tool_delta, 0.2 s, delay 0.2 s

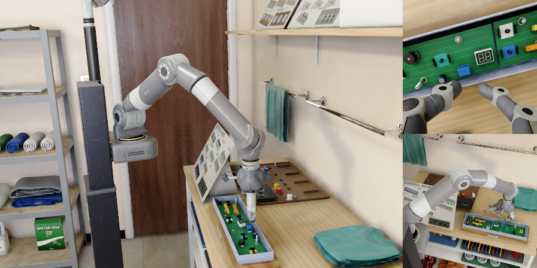R 158 633 1280, 3 100 5, 15 -5 99, 24, tips 0 -25 176, 30 125 156, 0 23 178, -30 122 160. Base. Camera 738, -1 26 97, 100 4 0

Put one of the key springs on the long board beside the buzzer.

R468614506499498472501t500500500i500500500m500500500r500504496 B500500500
